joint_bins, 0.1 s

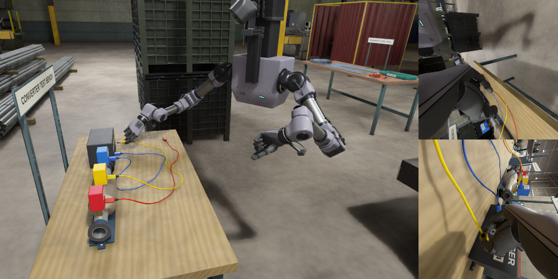R joints -8 50 103 33 -35 -45, 525 -547 57, 51 -56 -66, 71 70 -4, 2, tips 15 35 124, 22 59 125, 5 45 63, -12 43 56, -28 40 51. L joints 20 44 118 101 -94 -120, 478 246 197, 62 -52 -58, 73 65 20, 17, tips 15 -24 124, 22 -69 126, 5 -43 74, -11 -40 66, -27 -38 60. Torso joints 440. Base. Camera 1414 728 708, -73 -56 -39, -61 79 2

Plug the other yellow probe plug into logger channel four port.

130 127 127 129 127 126 0 128 128 128 128 128 128 128 128 128 128 128 128 128 128 128 128 128 128 128 128 128 45 128 128 128 128 128 128 128 128 128 128 128 128 128 128 128 128 128 128 128
